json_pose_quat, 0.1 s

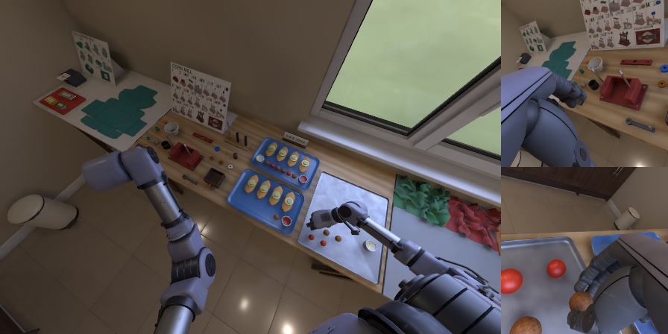R 210 -384 37, 0 0 -100, 27 96 0, 22, tips 15 26 124, 22 62 126, 5 64 125, -11 40 62, -27 37 56. L 608 166 390, 0 0 -100, -100 0 0, 96, tips 15 12 123, 26 -105 124, 5 -106 125, -16 -106 122, -40 -102 103. Base. Camera 219 -28 913, 44 -20 -88, -42 -91 0
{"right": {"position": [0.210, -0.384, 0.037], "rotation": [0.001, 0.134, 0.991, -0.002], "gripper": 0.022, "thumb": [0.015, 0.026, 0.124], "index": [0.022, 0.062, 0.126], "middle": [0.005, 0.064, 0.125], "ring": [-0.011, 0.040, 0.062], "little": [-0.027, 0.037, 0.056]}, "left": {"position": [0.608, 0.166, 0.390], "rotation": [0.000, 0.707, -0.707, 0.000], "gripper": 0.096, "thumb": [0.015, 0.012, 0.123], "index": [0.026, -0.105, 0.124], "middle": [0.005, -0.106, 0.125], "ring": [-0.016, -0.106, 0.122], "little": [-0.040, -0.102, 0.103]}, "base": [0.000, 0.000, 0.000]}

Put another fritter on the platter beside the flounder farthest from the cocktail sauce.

{"right": {"position": [0.231, -0.362, 0.065], "rotation": [0.000, 0.134, 0.991, -0.002], "gripper": 0.007, "thumb": [0.016, 0.032, 0.123], "index": [0.022, 0.060, 0.125], "middle": [0.005, 0.061, 0.125], "ring": [-0.011, 0.041, 0.062], "little": [-0.027, 0.038, 0.055]}}
